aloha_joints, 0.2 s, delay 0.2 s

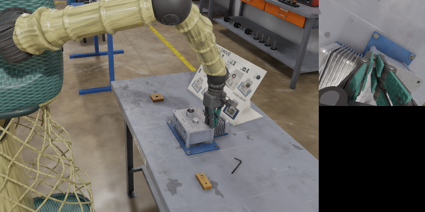R joints 112 28 31 93 -64 -44 -64, 788 -234 975, 0 0 -100, -96 -29 0, 8. Torso joints 845. Base. Camera 261 -1306 1757, 22 83 -52, 97 -25 3
[1.961, 0.480, 0.534, 1.623, -1.119, -0.765, -1.109, 0.07, 0.845, 0.000, 0.000, 0.000]

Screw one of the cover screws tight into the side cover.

[2.007, 0.375, 0.403, 1.593, -0.931, -0.678, -0.325, 0.00, 0.845, 0.000, 0.000, 0.000]
